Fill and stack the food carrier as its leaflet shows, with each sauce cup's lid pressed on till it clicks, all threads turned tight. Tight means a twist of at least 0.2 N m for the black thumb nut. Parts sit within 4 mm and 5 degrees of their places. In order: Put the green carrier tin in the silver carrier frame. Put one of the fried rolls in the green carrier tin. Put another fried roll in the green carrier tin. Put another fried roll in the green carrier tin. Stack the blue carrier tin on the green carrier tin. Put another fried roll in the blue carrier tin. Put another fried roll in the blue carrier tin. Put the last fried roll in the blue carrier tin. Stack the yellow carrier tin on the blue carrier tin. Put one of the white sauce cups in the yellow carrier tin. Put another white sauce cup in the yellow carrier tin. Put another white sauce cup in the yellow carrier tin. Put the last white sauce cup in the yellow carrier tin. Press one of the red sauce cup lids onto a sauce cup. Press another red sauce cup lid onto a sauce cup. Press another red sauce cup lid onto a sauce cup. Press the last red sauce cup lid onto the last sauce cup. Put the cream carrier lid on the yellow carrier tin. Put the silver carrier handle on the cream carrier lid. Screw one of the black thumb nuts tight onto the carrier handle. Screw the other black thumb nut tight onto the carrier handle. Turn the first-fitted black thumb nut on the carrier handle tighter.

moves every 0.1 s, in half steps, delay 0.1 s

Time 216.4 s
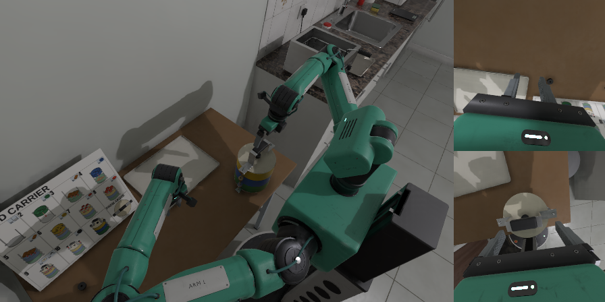C551 R560687425491599508568501574109e621640493 L473723357500600500433500426041e466652268

R573514580495500494500 L417528435
R575522579497500492500e623552509 L417526435
R574526577495500494500e626550497 L418528432
R574526577496500495500 L418528432
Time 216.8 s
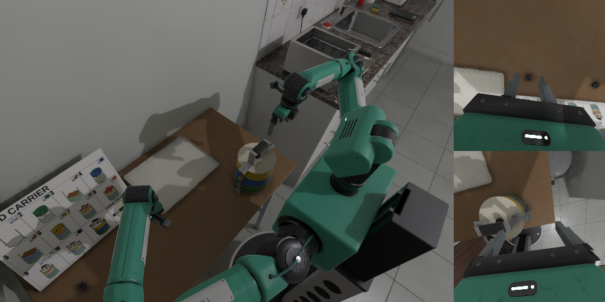C551 R576690443495600503567501574109e648650496 L454730342500600500433500426041e472660253

R573526575498500494500 L416528433
R571526574497500492500 L415528431
R560522562 L415528431
R545516546499500496500 L418528432
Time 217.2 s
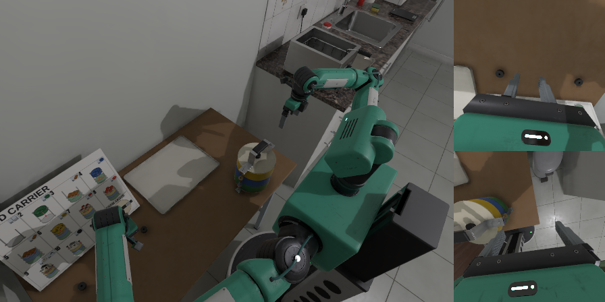C551 R592696460499600499567501574109e678663490 L433737325500600499433500426041e477666244

R525508526 L416528433
R509502508 L415528431e498498504
L416528433
L419524436
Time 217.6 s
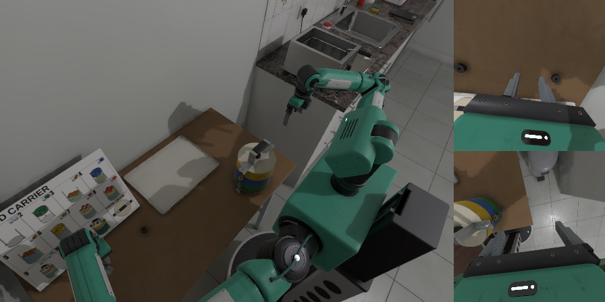C551 R595697464500600499567500574109e682665489 L414744309500600499433500426041e477667244

L436520446
L451514459
L474506479
L492500493
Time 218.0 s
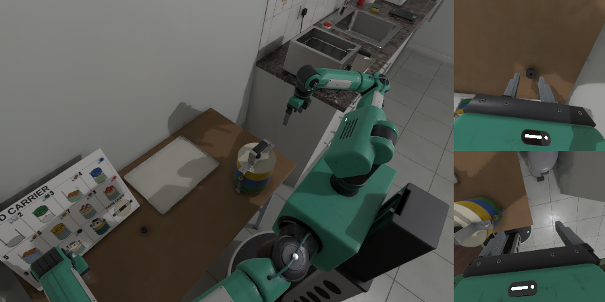C551 R595697463500600500567500574109e682665489 L404748300500600499433500426041e476668246

hold
hold
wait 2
R501500502
hold
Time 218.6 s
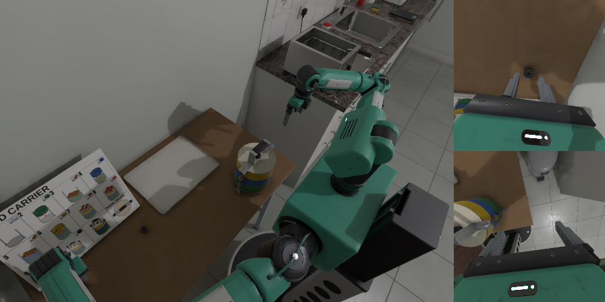C551 R595697464500600500567500574109e682665489 L403748300500600499433499426041e475668246

hold
L503514500
L503530500502500499500
L503534500
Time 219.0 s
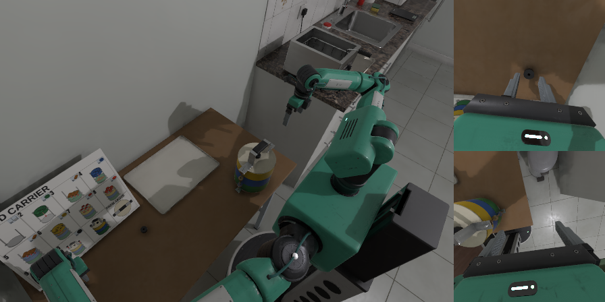C551 R595697464500600500567500574109e682665489 L404752300500600500433500426041e475669247

L502526499
L504514499
L503502500
hold
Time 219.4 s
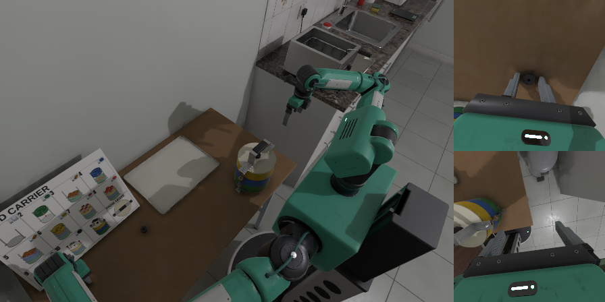C551 R595697464500600500567500574109e682665489 L404756300500600500433500426041e474669248

hold
L503498500500500500460
hold
hold
hold
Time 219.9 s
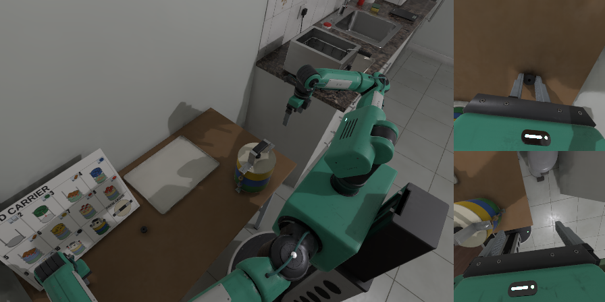C551 R595697464500600500567500574109e682665489 L404756300500600500433500426025e474669248

L502492499
L503466500
L509436506501498502500
L530418520500492500500
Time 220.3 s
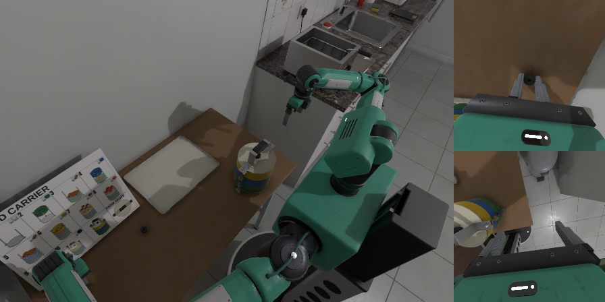C551 R595697464500600500567500574109e682665489 L404751301500600500433500426025e475669247

L555416536500488500500e515484481
L576434553500484500500
L589456563499482498500
L594468567499480498500
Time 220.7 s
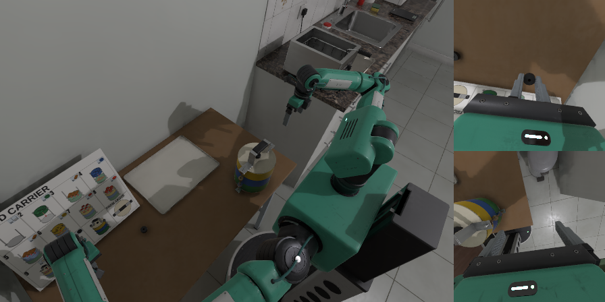C551 R595697464500600500567500574109e682665489 L419735312499600500442499418025e479667241

L595470568502478499500
L597470567502478499500
L597470567500480497500e489482516
L598470569500480497500
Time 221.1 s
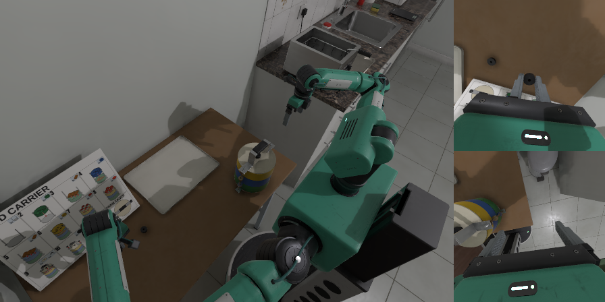C551 R595697464500600500567500574109e682665489 L439728327499600500456500410025e479665242

L596470570499478498500
L595472568499478498500
L595472568502480499500e474470548
L597472567502480499500e473462553
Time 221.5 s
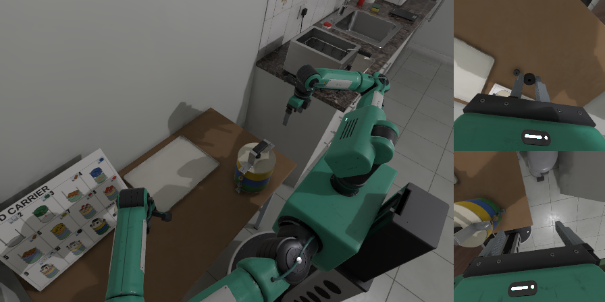C551 R595697464500600500567500574109e682665489 L460722342499600500471499404025e474660250

L598470569502478499500e471460565
L598470569502478499500e471458575
L595470568500480497500e472458582
L595468568500480497500e475452592
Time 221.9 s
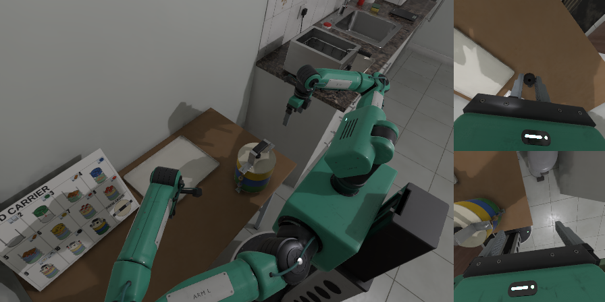C551 R595697464500600500567500574109e682665489 L480715357499600500487500401025e467650266

L595470568502480499500e482448599
L597470567500480500500e487448608
L597470567502478499500e494450610
L595472568502478499500e503448613
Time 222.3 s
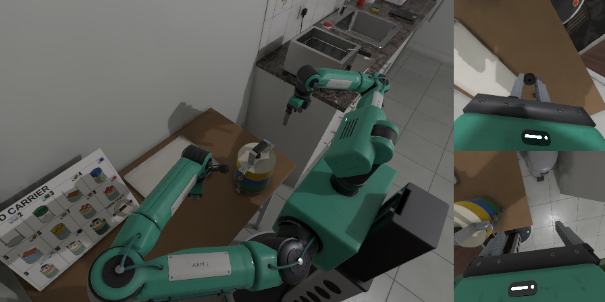C551 R595697464500600500567500574109e682665489 L501709372499600500503500400025e465638288

L595472568500480497500e513448616
L597470567500480497500
L597468567502478499500
L597468567502478499500
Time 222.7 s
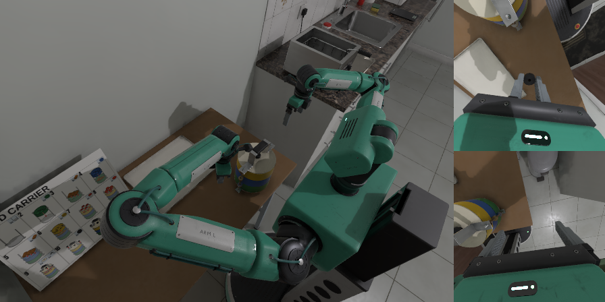C551 R595697464500600500567500574109e682665489 L521703387499600499519500402025e469627314

L594474567502480499500
L593492565502480499500
L582512558502482499500
L554536537502488499500e533498573
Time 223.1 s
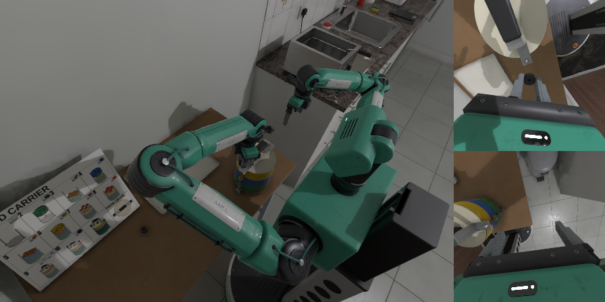C551 R596697464500600500567500574109e681665489 L541701402499600499534500406025e479620337

L522548516
L506532501
L500510497
hold
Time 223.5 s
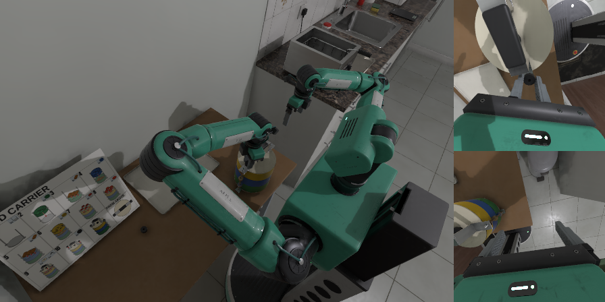C551 R595697464500600500567500574109e681665489 L544708404500600500536500407025e481622343

L502498499
L499498498
L488498494
L480500490
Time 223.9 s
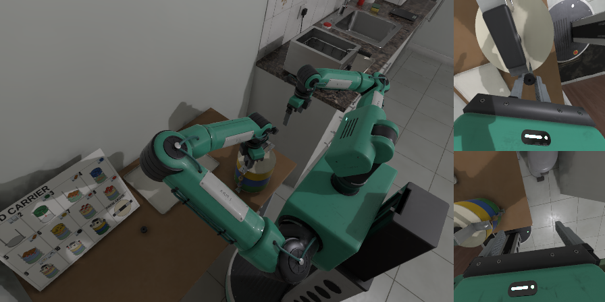C551 R596697464500600500567500574109e682665489 L543708404500600500536500407025e481622342

L480502490
L485504494
L492502496
hold
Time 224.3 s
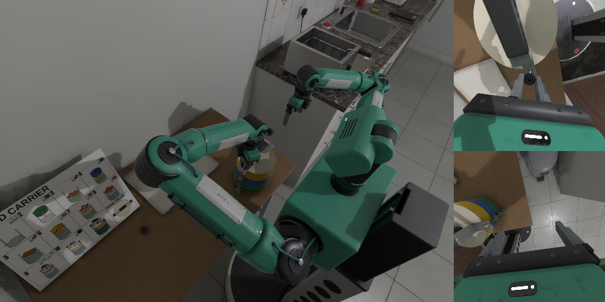C551 R595697464500600500567500574109e682665489 L540709403500600500536500407025e479623340

hold
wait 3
L499498496
hold
L499500496
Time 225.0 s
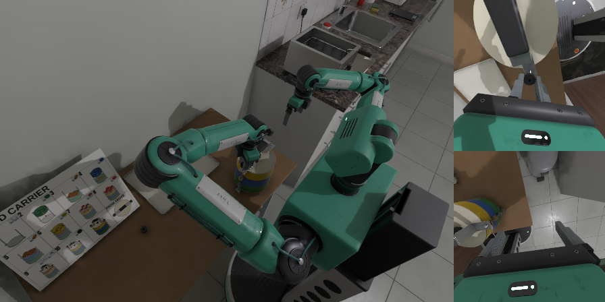C551 R595697464500600500567500574109e681665489 L539709403500600500536500407025e479623339

hold
hold
hold
L500502497
L500508497
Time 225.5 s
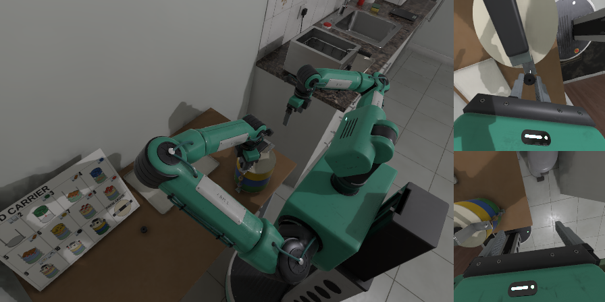C551 R595697464500600500567500574109e681665489 L539709403500600500536500407025e479623339

L500510497
L500510497
L500510497
L500498497
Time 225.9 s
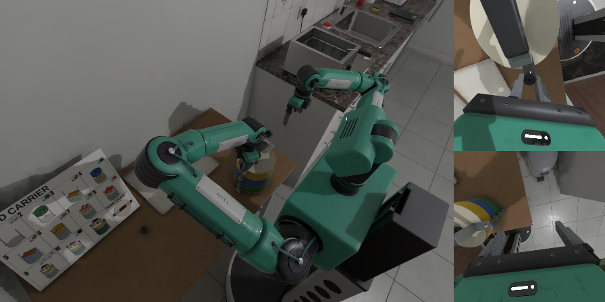C551 R595697464500600500567500574109e681665489 L539711403499600500536500407025e478624340

hold
hold
hold
hold
hold
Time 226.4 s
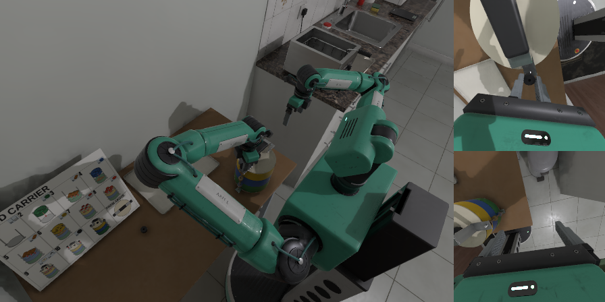C551 R595697464500600500567500574109e681665489 L539711403500600500536500407025e478624340

L502500499
L503502498
hold
hold
hold
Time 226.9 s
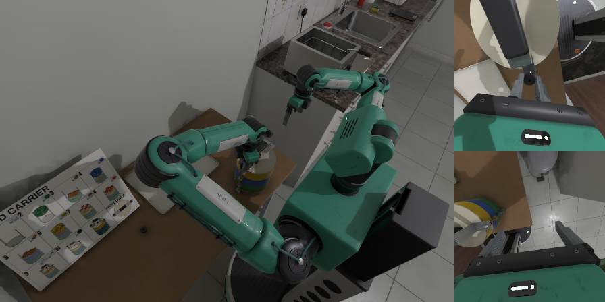C551 R595697464500600500567500574109e681665489 L540711403499600500536500407025e479624340

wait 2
L503502498
hold
L500500500
hold
L497498500
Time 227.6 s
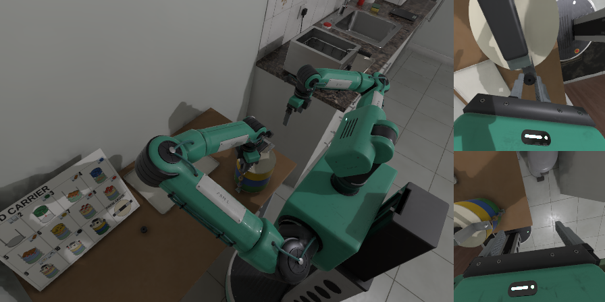C551 R595697464500600500567500574109e682665489 L540711403500600500536500407025e479624341

L496498498
L498498497
L499498496
hold
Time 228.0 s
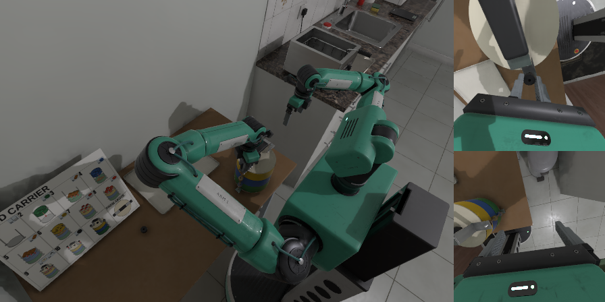C551 R596697464500600500567500574109e681665489 L540711403500600500536500407025e478624341

L502498496
hold
L502498499
L500500500
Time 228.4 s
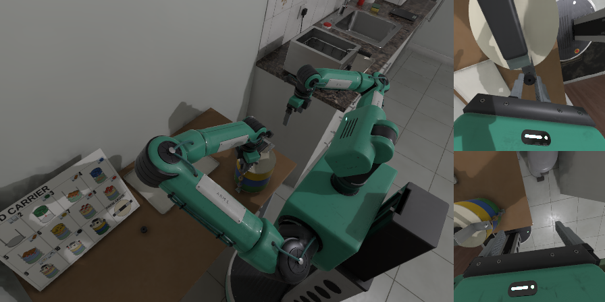C551 R595697464500600500567500574109e681665489 L540711403500600500536500407025e479624341

L499500498
hold
hold
L499500498
L499506498
